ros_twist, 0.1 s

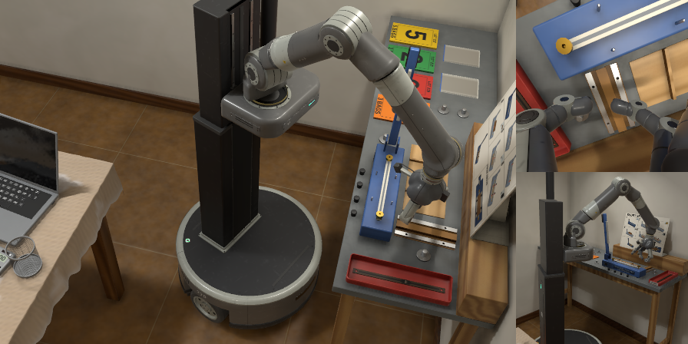R 606 -8 99, -10 6 -99, 3 100 6, 24, tips 0 -25 158, 30 124 157, 0 22 160, -30 125 157. Base. Camera 921 -1196 1495, -40 54 -74, 79 61 2

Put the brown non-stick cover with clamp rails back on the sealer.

twist: {linear: {x: 0.103, y: 0.071, z: -0.042}, angular: {x: 0.03, y: 0.04, z: 1.20}}
gripper: {position: 0.024}
thumb: {thumb_x: 0.000, thumb_y: 0.000, thumb_z: 0.000}
index: {index_x: 0.000, index_y: 0.000, index_z: 0.000}
middle: {middle_x: 0.000, middle_y: 0.000, middle_z: 0.000}
ring: {ring_x: 0.000, ring_y: 0.000, ring_z: 0.000}
cmd_vel: {linear: {x: 0.000, y: 0.000}, angular: {z: 0.00}}
